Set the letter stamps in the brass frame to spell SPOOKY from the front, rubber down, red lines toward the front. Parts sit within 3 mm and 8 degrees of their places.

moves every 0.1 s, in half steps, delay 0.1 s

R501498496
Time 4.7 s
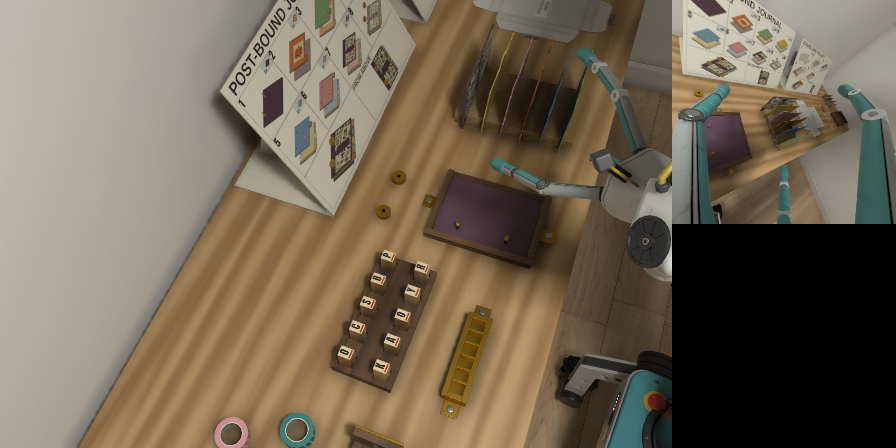C559 R562669388471542586589480540175t500404700i583548700m417548700e601573383

R495498495496496499500t500506500i495497500m505497500
R486500492488492497500t500512500i490494500m510494500
R476502490478486496500t500512500i490494500m510494500
R465506485470482494500t500511500i491495500m509495500
R455506482465478493500t500511500i490495500m510495500
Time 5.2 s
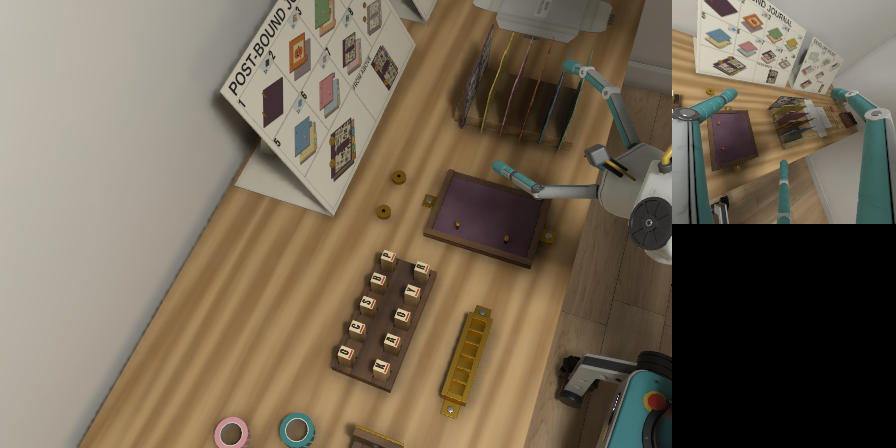C559 R559670387467549580587482547155t500416700i573542700m427542700e603573388

R448510478463476492500t500511500i490495500m510495500
R444512477463476492500t500511500i491495500m509495500
R444516475463476492500t500511500i491494500m509494500
R444518475463476492500t500511500i491494500m509494500
R444520477462474494500t500511500i490494500m510494500
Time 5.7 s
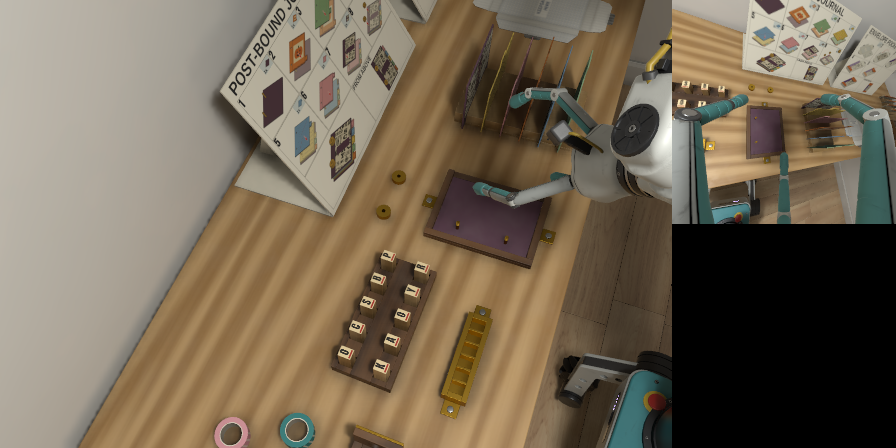C559 R546675381459572556576493565120t500435700i558533700m442533700e606577409

R444522477462474494500t500511500i490495500m510494500
R444524477462476494500t500511500i490494500m510494500e505558584
R444526477463476492500t500511500i490494500m510494500
R446528476463476492500t500512500i490494500m510494500
R448532476463476492500t500512500i490494500m510494500
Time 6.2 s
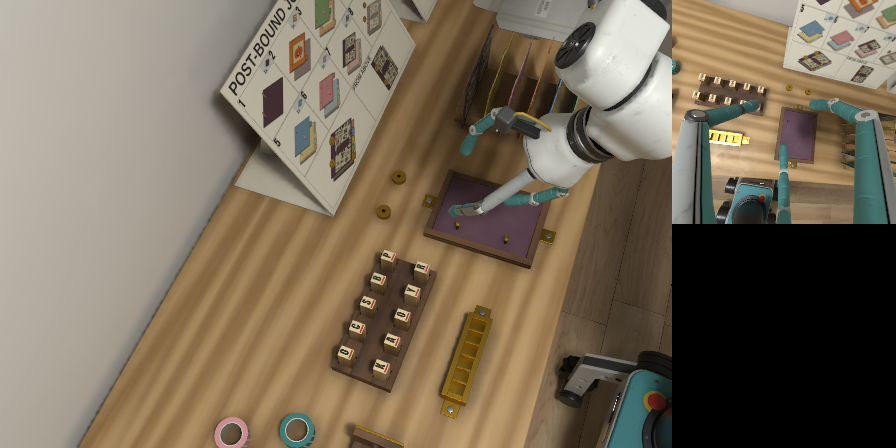C559 R533682374456586525563510577084t500453700i542524700m458524700e607589427

R450536479462476494500t500512500i490494500m511494500
R452540479462476494500t500512500i489494500m511494500
R454542480462476494500t500513500i489494500m511494500
R456546478462476494500t500511500i489494500m511494500
R458548479462476494500t500506500i495497500m505497500
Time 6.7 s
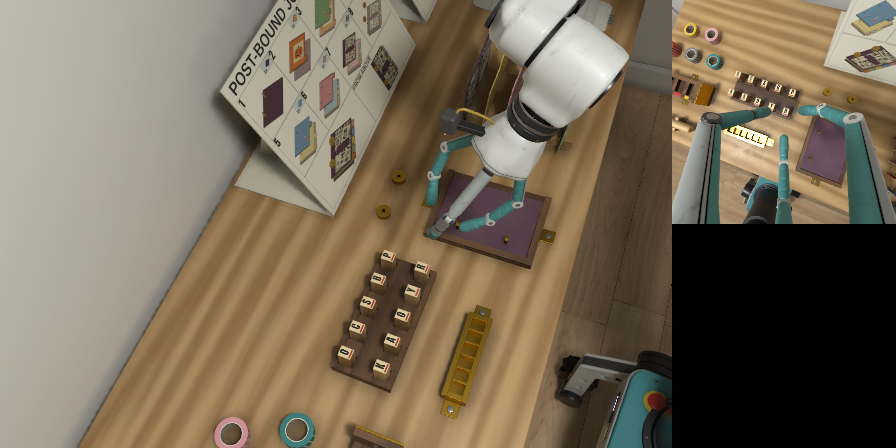C559 R522691367459591491549530582045t500473700i526515700m474515700e606608442

R460552477463476492500t500503500i495497500m505497500
R464554478463476492500t500505498i495497498m505497498
R468560479462476494500t500509498i489494497m511494497
R472562480464478495500t500499500i499500500m501500500
R478560482468480496500t500496501m497502501
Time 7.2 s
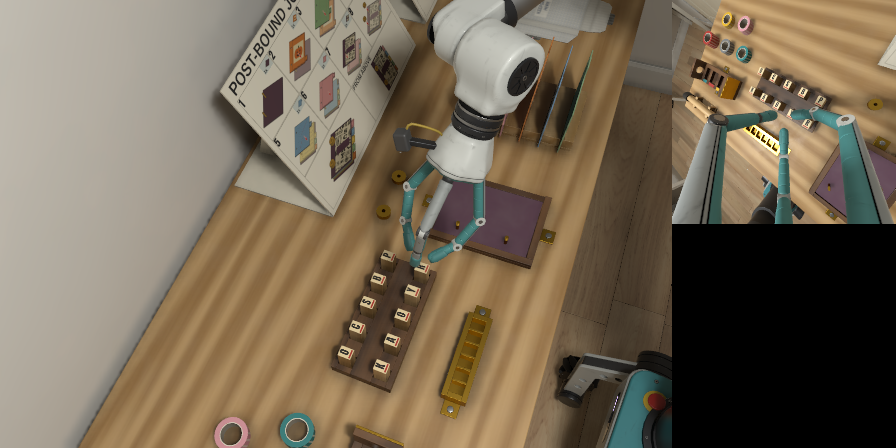C559 R514703361470586458537551578021t500483698i515509698m486508698e603633450

R482552483474484495500i505503502
R488540484484490498500e494560499
R493530486e495532497
R499518489e498514500
Re500510500
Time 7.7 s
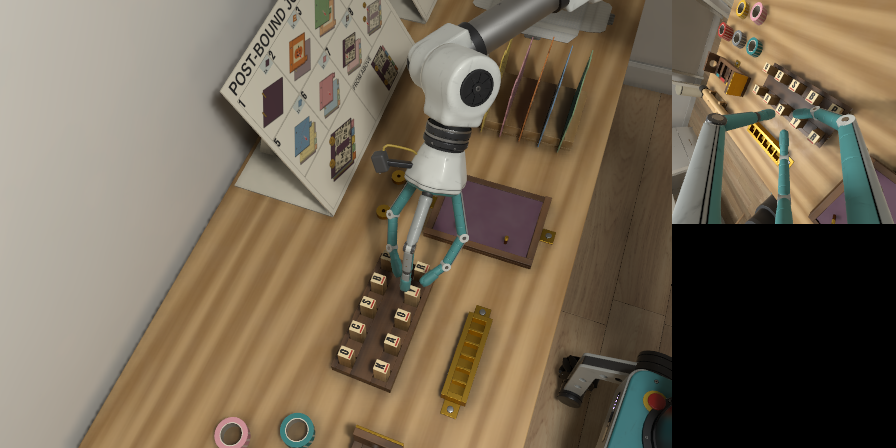C559 R511713357476579444531561573031t500478699i519511700m481511699e601650450

R501502496500500500500
hold
hold
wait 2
R501496496
hold
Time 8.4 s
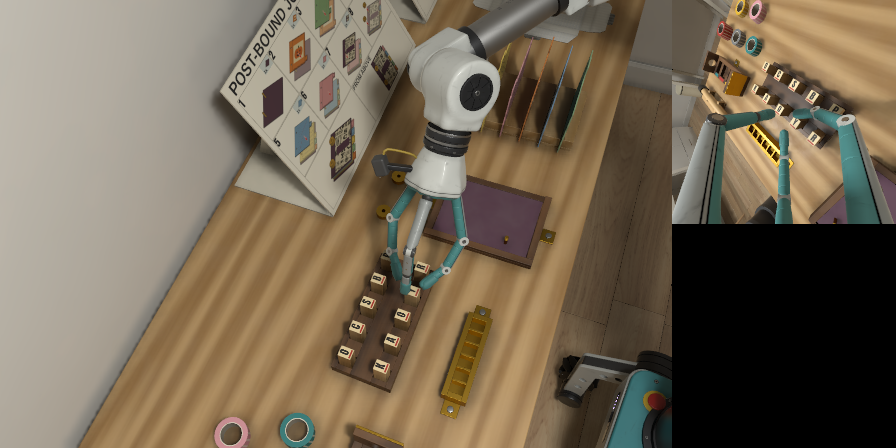C559 R511714357476579444531561573031t500478699i519511700m481511699e600651450

hold
hold
R504524493
R507546489t500502500i497498500m502499500
R505552489t500504500i495497500m503498500
R502534492500498502500t500504500m503498500
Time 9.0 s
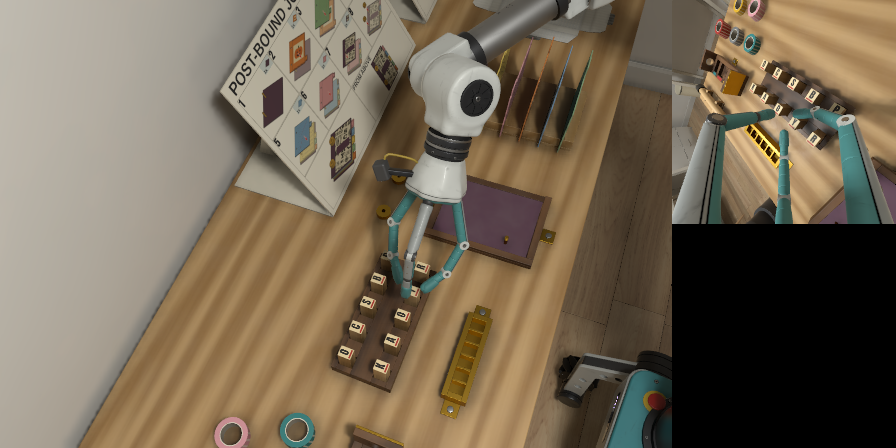C559 R512717356476579444531561573031t500478699i519511700m481511699e600653450

R501518496t500504501i495497500m503498501
Rt500504500m504498500
Rt500501500i498499499m501500500
R500498498t500502499i494498498m505498498
R500490498
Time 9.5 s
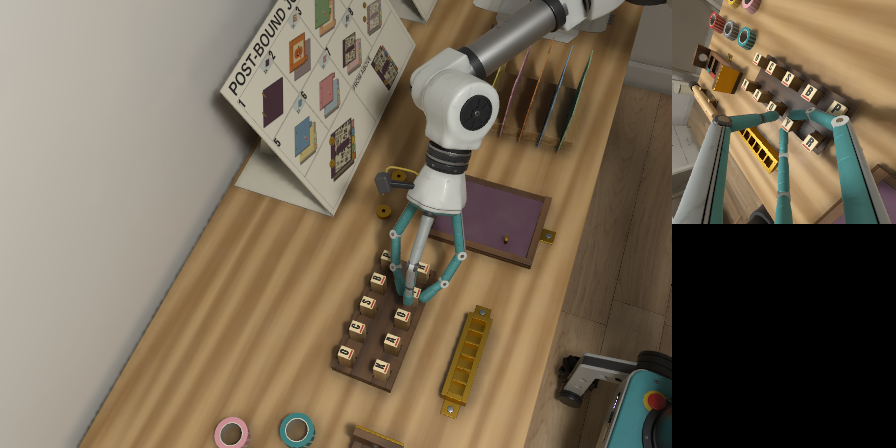C559 R512722355476579443530562573020t500485699i514507700m484508700e600656450

R500480498t500502499
R500460498
R507442496e505468505
R531434483e515458512
R563438471500500500500e526458519
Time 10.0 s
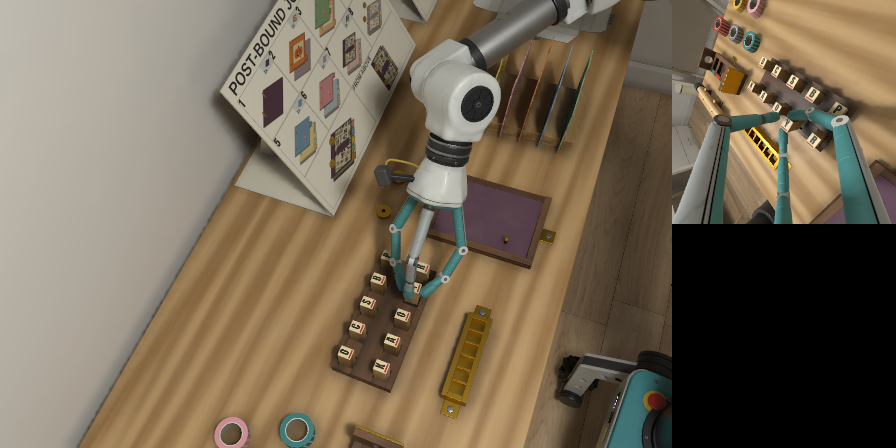C559 R512716355476579443530562573018t500486698i513506699m484508699e601653450

R593462458498500500500e539472526
R608486451498498500500e541484527
R598504455e532492521
R575506464498498500500e523496514
R545504477
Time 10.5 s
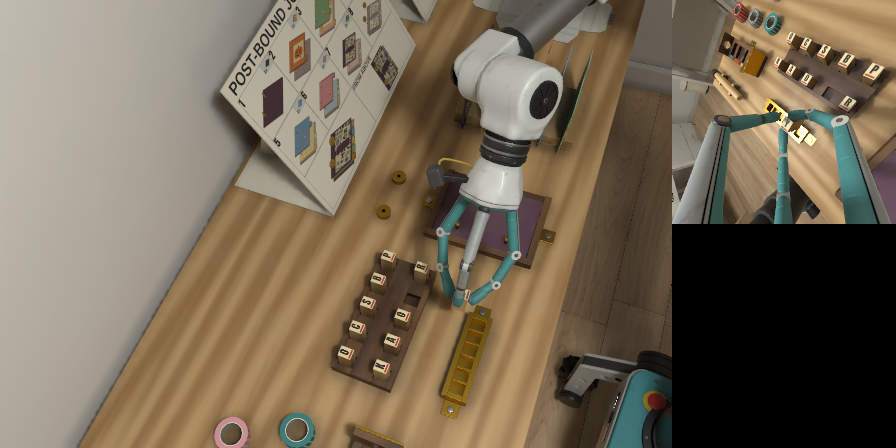C559 R531709347476578442530562572018t500486698i513506699m484508699e607645455

R521500489
R505498495500498500500
hold
hold
R497516497501506494500
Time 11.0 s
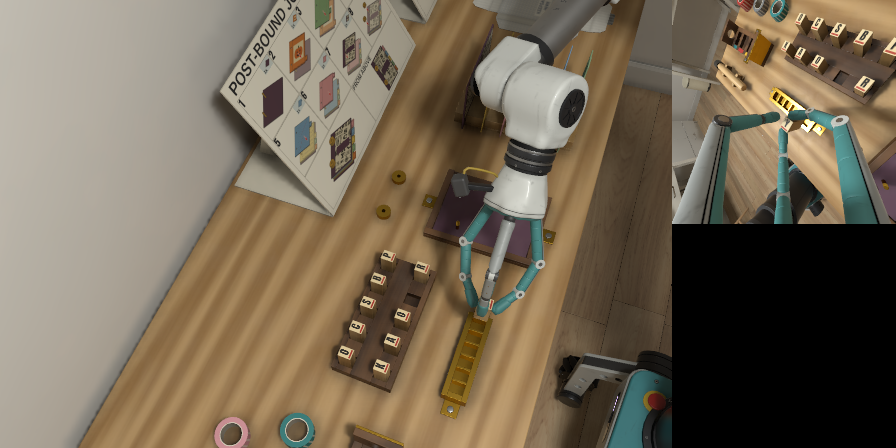C559 R536710345476578442529563572018t500486698i513506699m484508699e609645456

R494532499504510491500
R494540499504510491500
R497536497
R500528498
R500522498
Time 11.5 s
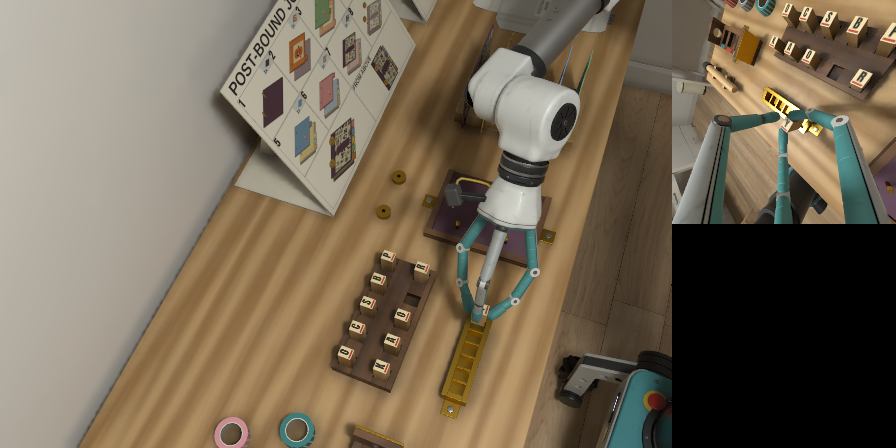C559 R535716345478580444536560572018t500486698i513506699m484508699e606646454

R500516498
R501516496
R503518497
R502518499
R500512498
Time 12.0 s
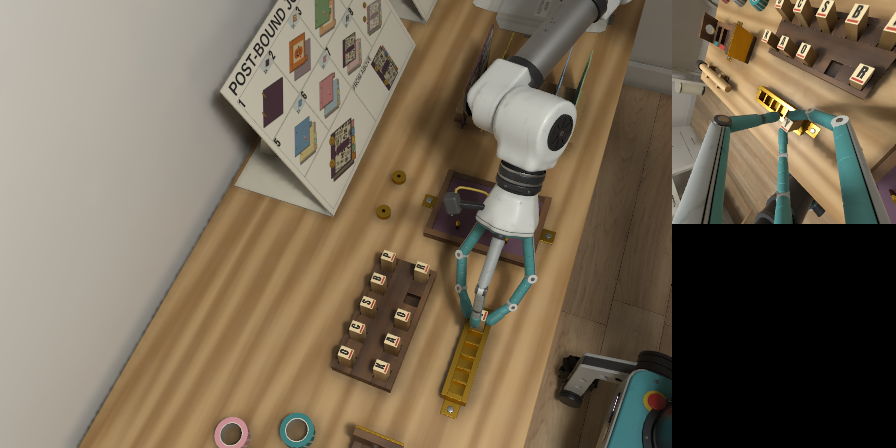C559 R535721345477580444536560572018t500486698i513506699m484508699e606648454

hold
hold
hold
hold
Rt500497500i499501499m502501499
Rt500492501i505504500m498503500
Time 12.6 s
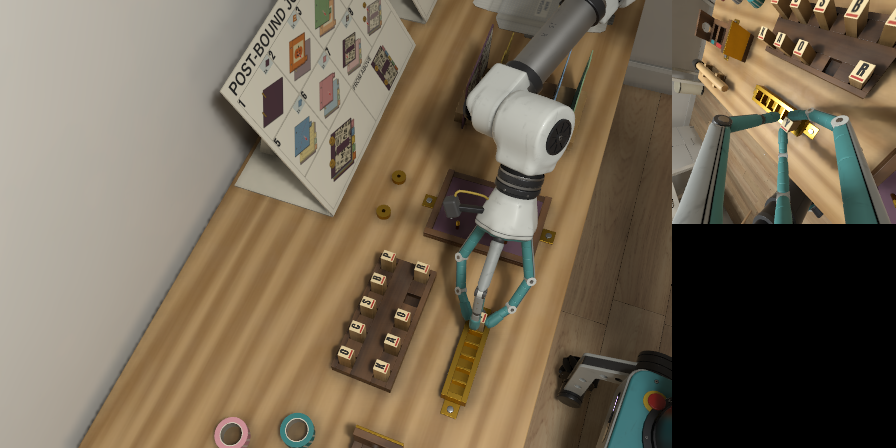C559 R535723345477580444536560572018t500486698i513506699m484508699e606649454

Rt500489501i509506500m494505500
Rt500491501i508506500
hold
hold
hold
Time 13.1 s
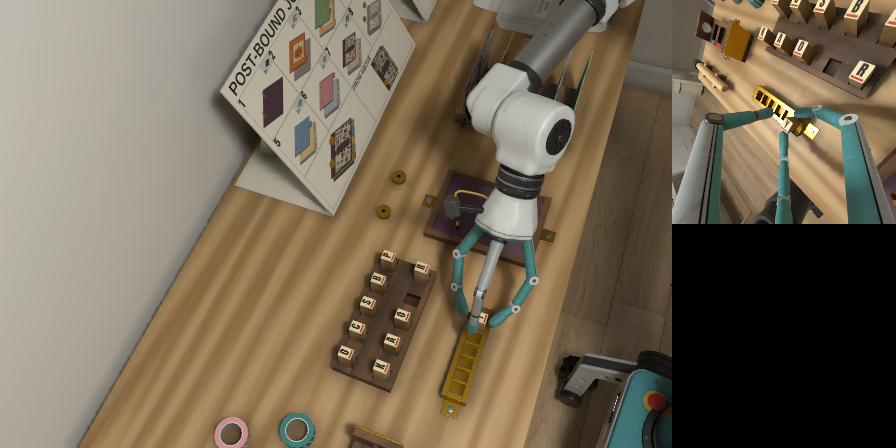C559 R535723345477580444536560572039t500474700i522513699m478513699e606649454

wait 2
R500484498
R499468496t500503500i498499500m502499500
R481456487t500503499i497498499m503499499
R460456477500498502500t500504499i495497499m506497499
R432470466t500500501i501500500m500501500e451494465
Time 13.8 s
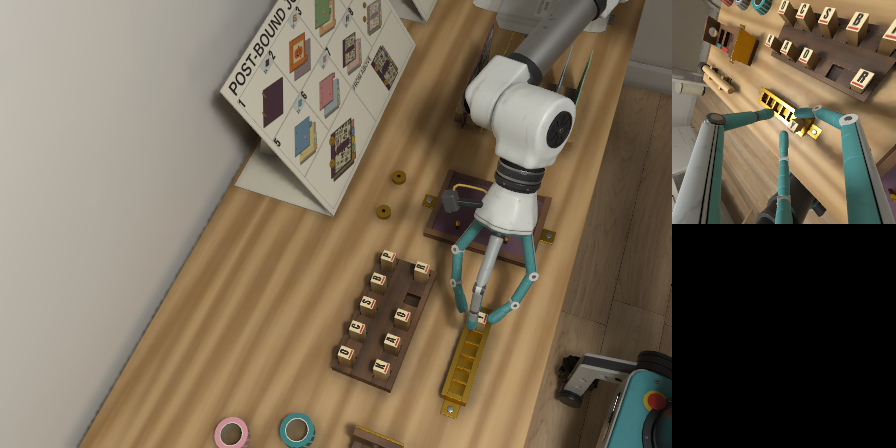C559 R533717344477580444536560572034t500477699i520512699m480512699e605647454

R416488458499498504500t500503500i497498500m503498500e440504453
R407500453501498504500t500500501i500500501m499500501
R403506452501496504500t500503499i496498500m504497500
R403506452t500499500i501500501m499501501
R407506453499498504500
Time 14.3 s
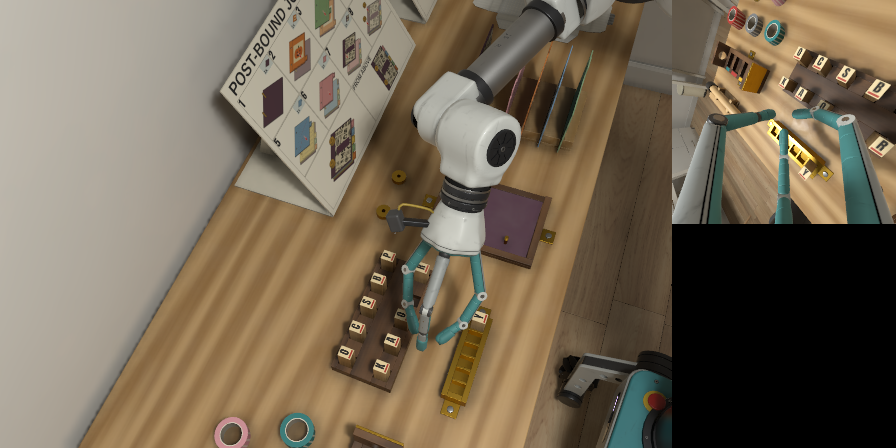C559 R514716335477580444533561573028t500479699i518510699m483510699e592648443

R423502462
R442502470499500504500i501501500
R468500481
hold
hold
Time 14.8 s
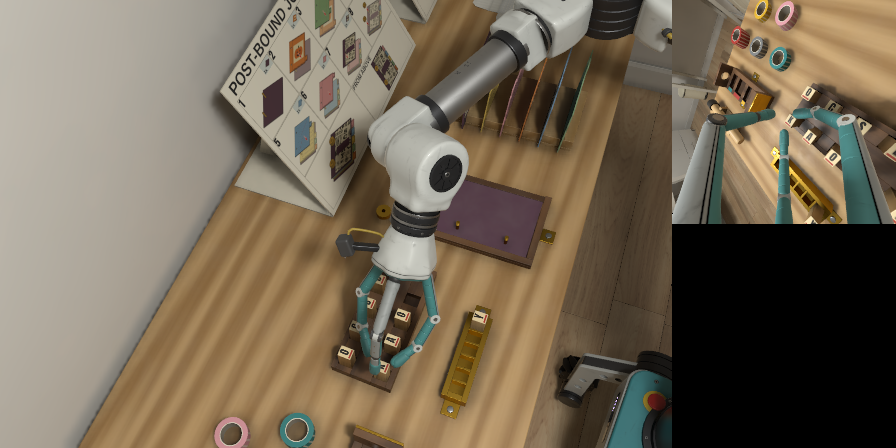C559 R500717328477579443531562572031t500478699i519511700m481511700e582652431

R500498498
hold
R500500498
R500512492
R501524488502500500500t500502500i497498500m503498500
R502528486t500504500i495497500m505497500
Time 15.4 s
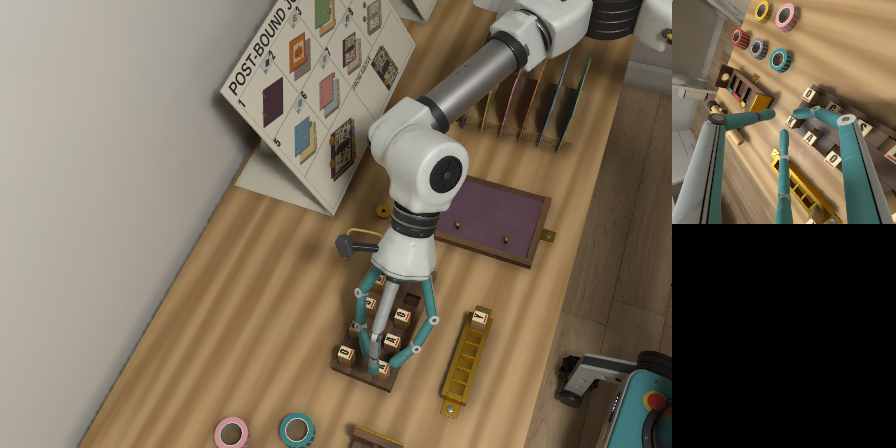C559 R499717328476579443531562572031t500478699i519511700m481511700e581652431

R501524490t500504500
R501514494t500504500i495497500m504497500
Rt500504501i499500500m501500500
R500502498t500502499i495498498m505498498
R500500498t500502499i494498498m507497498
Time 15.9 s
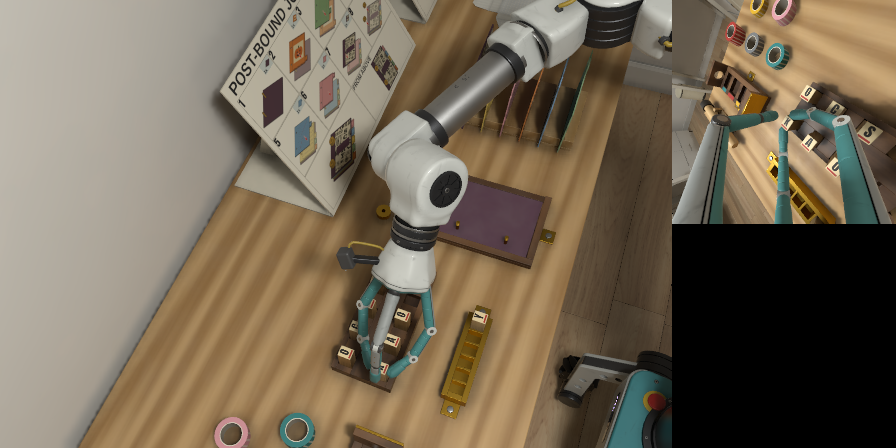C559 R499722327476579443531561573021t500484699i515508700m485508700e581655429

R500492498
R500480498m506498498
R500460498m506499498
R506444500
R531434508e518458525
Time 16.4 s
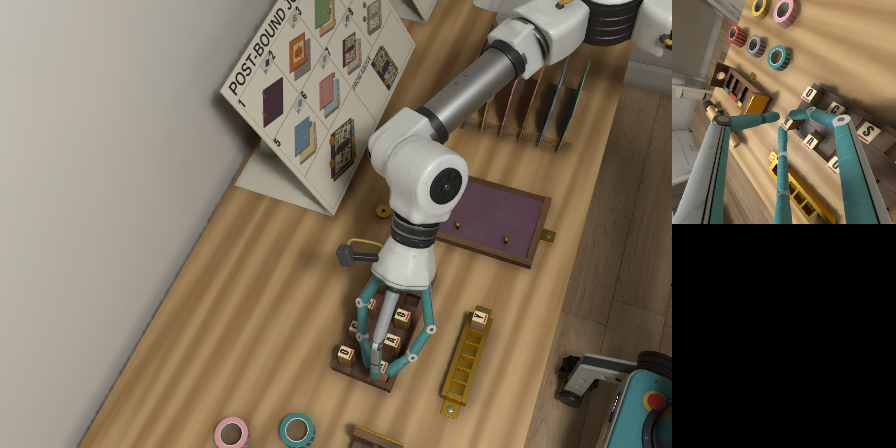C559 R499719327476579443531561573018t500486698i515507699m486506699e581653430

R559434519e537456547
R590458534500498502500e557468566
R609482541e573484579
R619502545498496500500e580496581
R619506543
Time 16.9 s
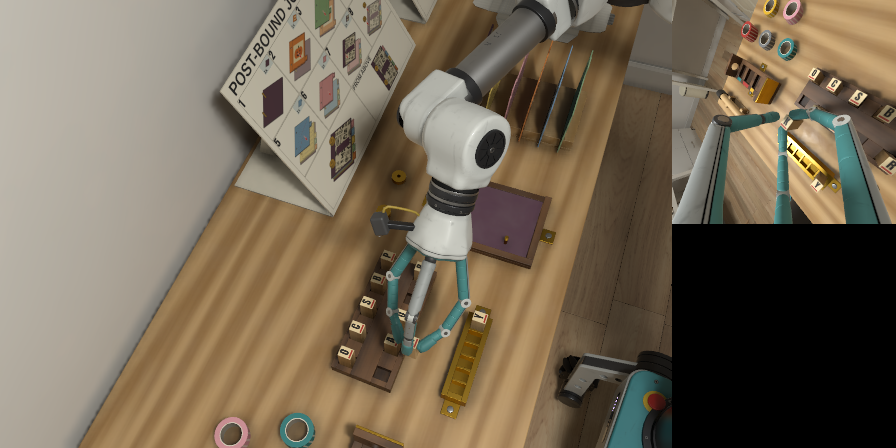C559 R513708332475579443530562573018t500486698i515507699m486506699e590645440

R600506536
R578504526
R544502513500498500500
R520502503
R505500497
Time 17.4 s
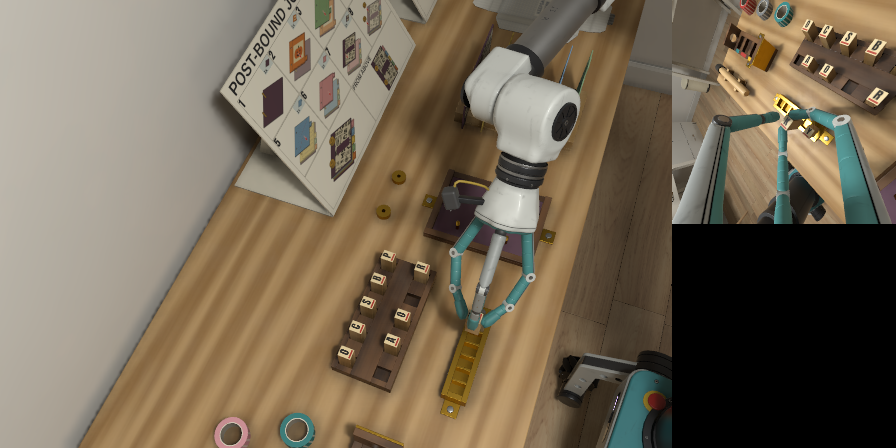C559 R533710340476578442529563572018t500486698i515507699m486506699e604644453

hold
hold
R500514498502496500500
R502530499503494503500
R502540499
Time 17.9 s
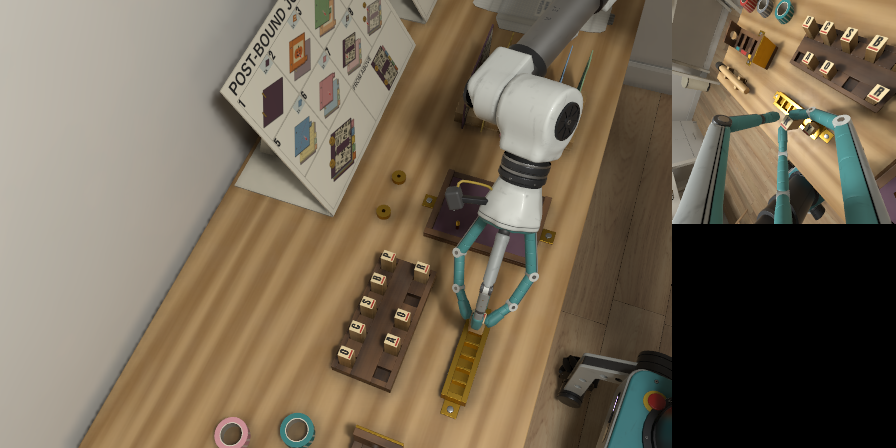C559 R534710340477578442528563573018t500486698i515507699m486506699e604645453

R503538497
R503530497
R500522498
R500516498
R500516498
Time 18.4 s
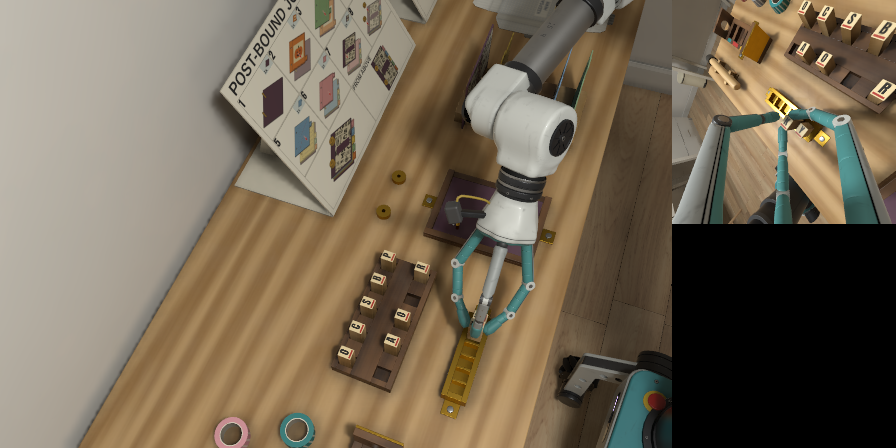C559 R534718341477578442526562574018t500486698i515507699m486506699e604649452

R501518496
R501518496
R500512498
hold
hold
